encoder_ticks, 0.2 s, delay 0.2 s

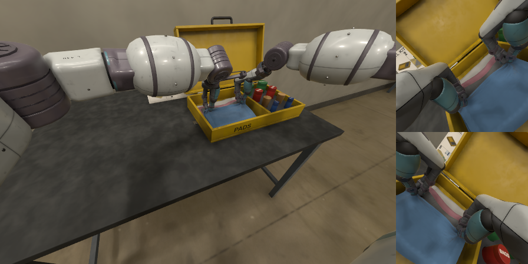R joints -23 106 54 100 89 -48 14, 772 -480 83, -1 -1 -100, 98 22 -2, 0, tips 20 48 152, 31 60 154, 5 62 153. L joints 133 0 -96 84 61 -75 78, 771 -303 83, 0 0 -100, -98 20 0, 0, tips 21 -44 153, 29 -61 154, 4 -57 153. Torso joints 279. Base. Head -22 42. Camera 255 -31 435, 69 -28 -67, -37 -93 0
1792,3258,2667,3181,3063,1501,2203,0,20,48,152,31,60,154,5,62,153,3562,2045,957,2999,2745,1193,2937,0,21,-44,153,29,-61,154,4,-57,153,279,0,0,2048,1798,2527

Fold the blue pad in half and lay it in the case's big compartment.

1783,3269,2664,3169,3064,1516,2202,0,26,80,138,28,39,143,6,53,148,3554,2043,955,2985,2738,1202,2930,0,25,-77,139,29,-38,143,7,-49,148,279,0,0,2048,1799,2527
